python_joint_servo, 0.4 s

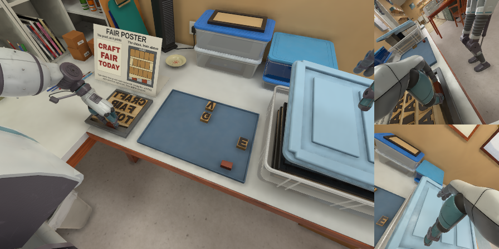R joints 92 49 -54 124 58 -99 60, 651 -168 1199, 0 0 -100, 100 0 0, 119, tips 21 -14 152, 30 130 154, 6 130 155. L joints 79 93 -96 94 137 -57 -109, 410 592 825, 1 -4 -100, -14 99 -5, 23, tips 22 -27 153, 22 -87 155, 9 -55 79. Torso joints 504. Camera 164 37 1465, 52 30 -80, 50 -87 0
right.servo_j([1.606, 0.863, -0.937, 2.159, 1.008, -1.734, 1.055])
right.gripper.move(0.119)
right.move_thumb(0.021, -0.014, 0.152)
right.move_index(0.030, 0.130, 0.154)
right.move_middle(0.006, 0.130, 0.155)
left.servo_j([1.375, 1.623, -1.667, 1.640, 2.398, -0.998, -1.911])
left.gripper.move(0.023)
left.move_thumb(0.022, -0.027, 0.153)
left.move_index(0.022, -0.087, 0.155)
left.move_middle(0.009, -0.055, 0.079)
torso.move(0.504)

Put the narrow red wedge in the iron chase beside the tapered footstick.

left.servo_j([1.366, 1.613, -1.675, 1.627, 2.416, -0.990, -1.935])
left.gripper.move(0.008)
left.move_thumb(0.023, -0.039, 0.151)
left.move_index(0.024, -0.076, 0.152)
